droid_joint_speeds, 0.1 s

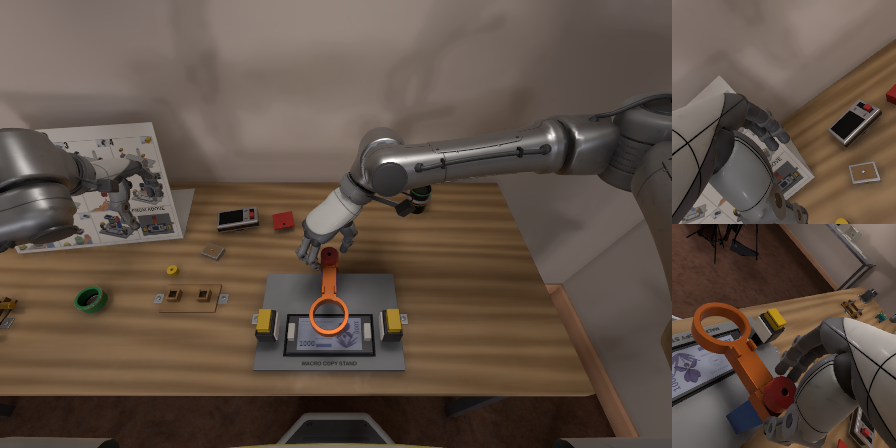R joints 75 44 -82 120 98 -48 -35, 462 13 155, 1 -1 -100, -46 89 -1, 48, tips 13 18 134, 25 83 136, 7 83 135, -11 43 71. L joints 21 86 -37 132 44 -59 63, 542 392 213, 0 0 -100, -100 1 0, 73, tips 11 -7 134, 25 -96 136, 7 -95 135, -11 -43 71. Torso joints 787. Base. Head 0 52. Camera 131 2 679, 62 0 -79, 0 -100 0

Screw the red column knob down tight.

[0.05, -0.47, 0.24, -0.66, 0.76, -1.26, -1.96, 0.54, 0.000, 0.000, 0.000, 0.000, 0.000, 0.000, 0.000, 0.000, 0.000, 0.000, 0.000, 0.000, 0.00, 0.00, 0.00, 0.01, 0.00, 0.00, 0.00, 0.30, 0.000, 0.000, 0.000, 0.000, 0.000, 0.000, 0.000, 0.000, 0.000, 0.000, 0.000, 0.000, 0.000, 0.000, 0.000, 0.00, 0.00, 0.00]
